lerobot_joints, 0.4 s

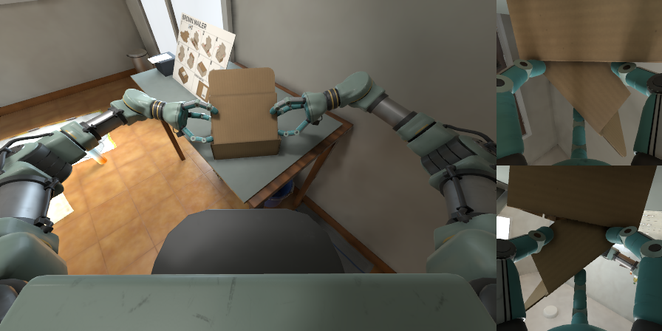R joints 71 45 -68 84 -67 73 20, 551 -101 130, -1 91 -42, -95 11 28, 72, tips 0 -44 147, 38 23 147, -37 23 147. L joints 69 46 -74 79 -49 78 11, 532 116 127, -10 -97 -22, 88 1 -47, 85, tips 0 51 147, 44 -29 147, -42 -25 147. Torso joints 280. Base. Head 0 54. Camera 98 0 486, 59 0 -81, 0 -100 0
{"right_j1.pos": 71.0, "right_j2.pos": 44.6, "right_j3.pos": -67.9, "right_j4.pos": 83.7, "right_j5.pos": -67.1, "right_j6.pos": 73.0, "right_j7.pos": 20.0, "right_grip.pos": 50, "right_thumb_x.pos": 0.0, "right_thumb_y.pos": -43.6, "right_thumb_z.pos": 146.6, "right_index_x.pos": 37.8, "right_index_y.pos": 23.3, "right_index_z.pos": 146.5, "right_middle_x.pos": -36.9, "right_middle_y.pos": 23.1, "right_middle_z.pos": 146.7, "left_j1.pos": 69.4, "left_j2.pos": 46.2, "left_j3.pos": -73.6, "left_j4.pos": 78.6, "left_j5.pos": -49.1, "left_j6.pos": 77.5, "left_j7.pos": 10.5, "left_grip.pos": 60, "left_thumb_x.pos": 0.0, "left_thumb_y.pos": 51.0, "left_thumb_z.pos": 146.8, "left_index_x.pos": 44.0, "left_index_y.pos": -28.5, "left_index_z.pos": 146.7, "left_middle_x.pos": -41.9, "left_middle_y.pos": -24.9, "left_middle_z.pos": 146.8, "t1.pos": 279.7, "forward.pos": 0.0, "left.pos": 0.0, "turn_left.pos": 0.0, "pan.pos": -0.2, "tilt.pos": 53.7}

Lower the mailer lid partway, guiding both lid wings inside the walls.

{"right_j1.pos": 70.7, "right_j2.pos": 44.6, "right_j3.pos": -68.1, "right_j4.pos": 84.0, "right_j5.pos": -67.6, "right_j6.pos": 72.3, "right_j7.pos": 19.9, "right_grip.pos": 56, "right_thumb_x.pos": 0.0, "right_thumb_y.pos": -43.8, "right_thumb_z.pos": 146.5, "right_index_x.pos": 53.7, "right_index_y.pos": 18.2, "right_index_z.pos": 147.5, "right_middle_x.pos": -37.8, "right_middle_y.pos": 21.5, "right_middle_z.pos": 146.7, "left_j1.pos": 69.8, "left_j2.pos": 48.6, "left_j3.pos": -73.4, "left_j4.pos": 83.1, "left_j5.pos": -48.6, "left_j6.pos": 71.0, "left_j7.pos": 16.8, "left_grip.pos": 60, "left_thumb_x.pos": 0.0, "left_thumb_y.pos": 50.0, "left_thumb_z.pos": 146.8, "left_index_x.pos": 47.0, "left_index_y.pos": -27.0, "left_index_z.pos": 146.7, "left_middle_x.pos": -42.4, "left_middle_y.pos": -24.1, "left_middle_z.pos": 146.8, "t1.pos": 279.5, "forward.pos": 0.0, "left.pos": 0.0, "turn_left.pos": 0.0, "pan.pos": -0.4, "tilt.pos": 53.6}
